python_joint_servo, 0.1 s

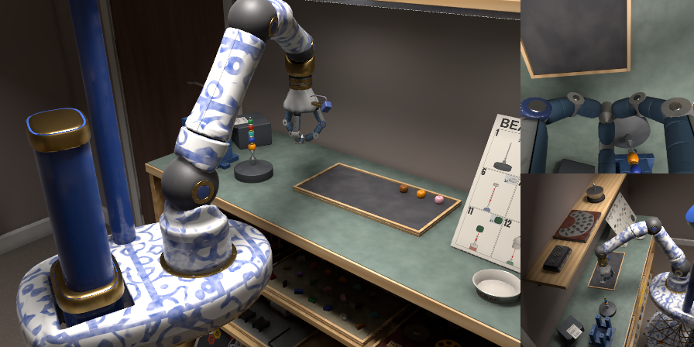R joints -9 27 32 95 -16 62 -120, 454 260 127, 0 0 -100, -97 25 0, 13, tips 0 -15 132, 13 7 132, -12 6 132. Torso joints 552. Base. Camera -231 -987 694, 37 83 -42, 90 -43 -5
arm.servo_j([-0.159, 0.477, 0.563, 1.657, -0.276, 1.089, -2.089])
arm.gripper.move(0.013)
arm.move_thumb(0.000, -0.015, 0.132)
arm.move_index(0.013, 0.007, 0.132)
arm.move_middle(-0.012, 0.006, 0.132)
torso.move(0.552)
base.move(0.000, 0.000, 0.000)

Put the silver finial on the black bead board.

arm.servo_j([-0.142, 0.486, 0.514, 1.661, -0.268, 1.066, -1.990])
arm.gripper.move(0.000)
arm.move_thumb(0.000, -0.011, 0.130)
arm.move_index(0.006, 0.002, 0.127)
arm.move_middle(-0.006, 0.003, 0.128)
